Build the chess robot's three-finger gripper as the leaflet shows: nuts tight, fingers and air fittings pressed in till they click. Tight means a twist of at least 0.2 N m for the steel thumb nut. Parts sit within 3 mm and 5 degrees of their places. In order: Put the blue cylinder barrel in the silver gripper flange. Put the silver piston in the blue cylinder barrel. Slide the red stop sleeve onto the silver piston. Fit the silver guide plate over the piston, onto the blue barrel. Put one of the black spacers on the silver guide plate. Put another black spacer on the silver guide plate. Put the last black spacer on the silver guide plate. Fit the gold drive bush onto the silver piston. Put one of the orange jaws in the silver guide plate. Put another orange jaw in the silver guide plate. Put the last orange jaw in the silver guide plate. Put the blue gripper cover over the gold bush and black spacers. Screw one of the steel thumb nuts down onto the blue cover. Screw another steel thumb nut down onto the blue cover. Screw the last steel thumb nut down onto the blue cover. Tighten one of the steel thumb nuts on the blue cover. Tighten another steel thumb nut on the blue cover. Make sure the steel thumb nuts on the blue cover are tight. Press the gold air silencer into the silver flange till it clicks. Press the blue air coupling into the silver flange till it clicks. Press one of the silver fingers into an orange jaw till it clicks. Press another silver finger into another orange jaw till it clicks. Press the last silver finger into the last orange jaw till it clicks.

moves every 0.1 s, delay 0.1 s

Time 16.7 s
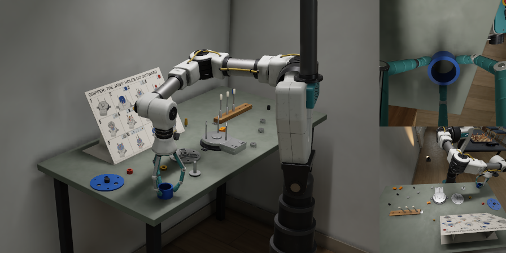C523 R480751702500600500552500414049t500471699i527516699m473517699e515663782

R519474542
R522475551
R525478555
R526480557
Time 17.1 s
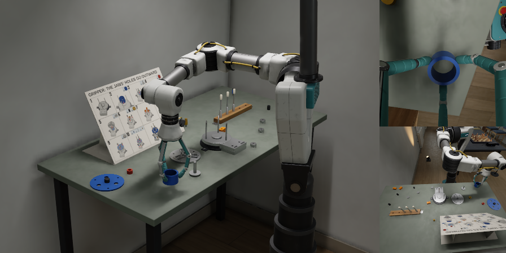C523 R486742714500600499552500414049t500471699i527516699m473516699e523658795

R526481557
R526482557e551489545
R526482557
R526482557
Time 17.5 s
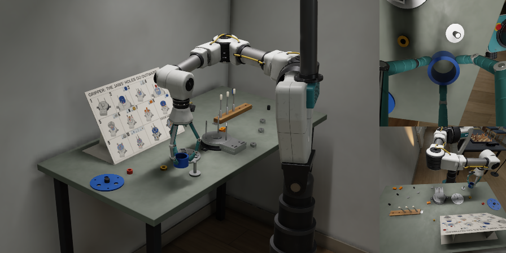C523 R495736734500600499552499414049t500471699i527516699m473516699e539655811

R526482557
R525482557
R525482557
R526482557
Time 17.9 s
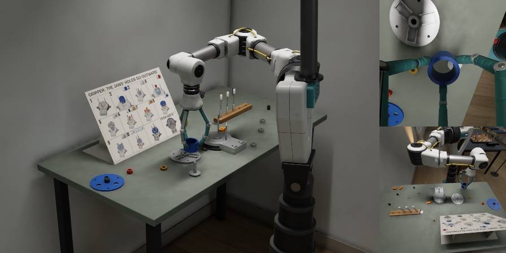C523 R504730754500600499552499414049t500471699i527516699m473516699e559652824

R526482556e565498520
R526481557e564497515
R525481557
R526481557
